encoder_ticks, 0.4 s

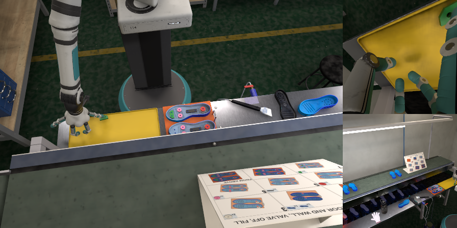R joints 38 52 102 -24 13 -28, 501 -367 46, 13 -22 -97, 97 23 8, 33, tips 0 -25 146, 110 -36 132, 14 20 146, -14 19 146, -113 -36 129. Torso joints 764. Base. Camera 962 5 1035, -43 6 -90, 14 99 0
2475,2639,3211,1777,2197,1731,33,0,-25,146,110,-36,132,14,20,146,-14,19,146,-113,-36,129,764,0,0,2048

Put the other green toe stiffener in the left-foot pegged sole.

2475,2656,3204,1749,2185,1759,33,0,-25,147,115,-38,126,14,19,146,-14,19,146,-112,-36,129,764,0,0,2048
